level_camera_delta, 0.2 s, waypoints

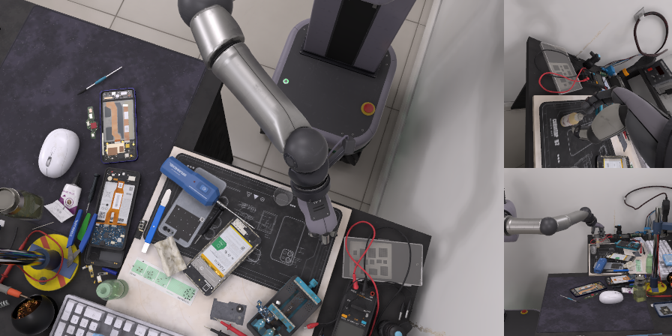R 120 838 102, 0 100 0, 32 0 -95, 32, tips 13 17 104, 20 62 105, 5 62 105, -8 34 55. Camera 912, -1 97 24, 100 1 0

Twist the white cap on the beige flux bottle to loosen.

R500477500498505500508t500495500i500505500m500505500r500500500
